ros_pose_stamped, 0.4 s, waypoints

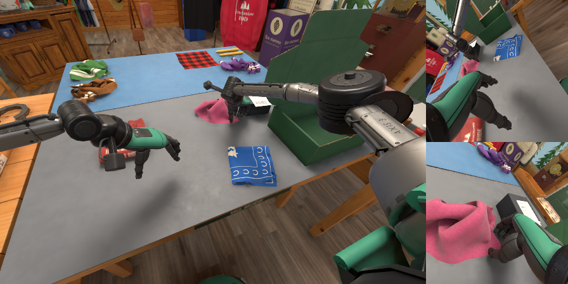R 665 -382 17, 2 -3 -100, 61 -79 3, 37, tips 15 21 125, 21 73 125, 4 73 125, -12 73 122, -28 75 109. L 448 -26 105, 0 0 -100, -25 97 0, 96, tips 15 10 124, 21 -100 126, 4 -104 125, -12 -105 122, -28 -103 103. Base. Head -23 40. Camera 129 -33 505, 63 -30 -72, -39 -92 5
right_pose: {position: {x: 0.6646, y: -0.3825, z: 0.0171}, orientation: {x: 0.947, y: 0.322, z: 0.004, w: 0.016}}
right_gripper: {position: 0.0369}
right_thumb: {thumb_x: 0.0146, thumb_y: 0.0209, thumb_z: 0.1247}
right_index: {index_x: 0.0210, index_y: 0.0729, index_z: 0.1253}
right_middle: {middle_x: 0.0041, middle_y: 0.0727, middle_z: 0.1251}
right_ring: {ring_x: -0.0120, ring_y: 0.0728, ring_z: 0.1220}
right_little: {little_x: -0.0276, little_y: 0.0755, little_z: 0.1094}
left_pose: {position: {x: 0.4478, y: -0.0265, z: 0.1046}, orientation: {x: -0.129, y: 0.992, z: 0.000, w: 0.002}}
left_gripper: {position: 0.0960}
left_thumb: {thumb_x: 0.0146, thumb_y: 0.0101, thumb_z: 0.1235}
left_index: {index_x: 0.0211, index_y: -0.0996, index_z: 0.1261}
left_middle: {middle_x: 0.0039, middle_y: -0.1042, middle_z: 0.1254}
left_ring: {ring_x: -0.0125, ring_y: -0.1049, ring_z: 0.1215}
left_little: {little_x: -0.0281, little_y: -0.1029, little_z: 0.1031}
base: {forward: 0.0000, left: 0.0000, turn_left: 0.000}
head: {pan: -0.399, tilt: 0.698}

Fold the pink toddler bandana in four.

right_pose: {position: {x: 0.6647, y: -0.3834, z: 0.0116}, orientation: {x: 0.947, y: 0.322, z: 0.005, w: 0.016}}
right_gripper: {position: 0.0348}
right_thumb: {thumb_x: 0.0151, thumb_y: 0.0236, thumb_z: 0.1244}
right_index: {index_x: 0.0210, index_y: 0.0703, index_z: 0.1253}
right_middle: {middle_x: 0.0041, middle_y: 0.0703, middle_z: 0.1251}
right_ring: {ring_x: -0.0128, ring_y: 0.0712, ring_z: 0.1214}
right_little: {little_x: -0.0276, little_y: 0.0734, little_z: 0.1094}
left_pose: {position: {x: 0.4478, y: -0.0269, z: 0.1046}, orientation: {x: -0.129, y: 0.992, z: 0.000, w: 0.002}}
left_thumb: {thumb_x: 0.0147, thumb_y: 0.0102, thumb_z: 0.1235}
left_index: {index_x: 0.0214, index_y: -0.1040, index_z: 0.1243}
left_middle: {middle_x: 0.0040, middle_y: -0.1044, middle_z: 0.1247}
left_ring: {ring_x: -0.0124, ring_y: -0.1044, ring_z: 0.1215}
left_little: {little_x: -0.0280, little_y: -0.1031, little_z: 0.1031}
head: {pan: -0.397, tilt: 0.699}
